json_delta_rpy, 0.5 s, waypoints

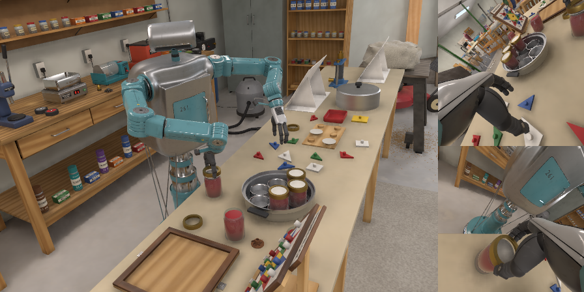R 446 -177 120, 0 0 -100, -87 49 0, 65, tips 17 6 124, 24 87 125, 6 86 126. L 497 200 132, 0 0 -100, -87 49 0, 76, tips 15 -1 124, 24 -92 126, 6 -93 125. Base. Camera 1367 -979 818, -66 61 -44, 70 70 -8

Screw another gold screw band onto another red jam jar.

{"right": {"position": {"x": -0.1, "y": 0.1, "z": -6.6}, "rotation": {"roll": 0.2, "pitch": 0.5, "yaw": 0.0}, "grip": 0.53, "thumb": {"thumb_x": 1.0, "thumb_y": 35.0, "thumb_z": -6.0}, "index": {"index_x": -1.8, "index_y": -19.7, "index_z": -1.8}, "middle": {"middle_x": 0.0, "middle_y": -16.1, "middle_z": -2.4}}, "left": {"rotation": {"roll": -0.3, "pitch": 0.2, "yaw": 0.0}, "grip": 0.80, "thumb": {"thumb_x": 0.1, "thumb_y": 0.2, "thumb_z": 0.0}, "index": {"index_x": -0.1, "index_y": 0.0, "index_z": -0.1}, "middle": {"middle_x": 0.0, "middle_y": -0.2, "middle_z": 0.0}}}
